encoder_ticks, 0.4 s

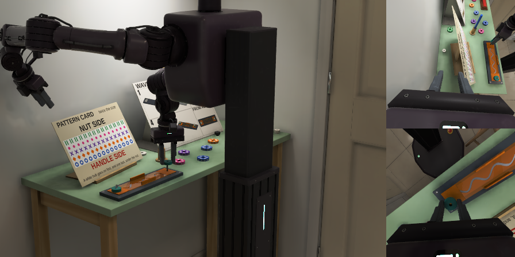R joints 81 16 -117 117 -67 -21 37, 275 -36 55, 0 0 -100, 47 88 0, 30. L joints 105 54 -112 77 -65 42 -149, 563 259 270, 1 -58 -81, -100 -2 0, 36. Torso joints 800. Base. Camera -1130 1413 732, 64 -72 -27, -75 -66 0
2971,2228,716,3380,1288,1810,2467,30,3243,2662,779,2924,1312,2531,357,36,800,0,0,2048

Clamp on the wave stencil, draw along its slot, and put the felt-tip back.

2942,2219,695,3341,1316,1789,2436,25,3243,2662,779,2924,1312,2531,357,36,800,0,0,2048
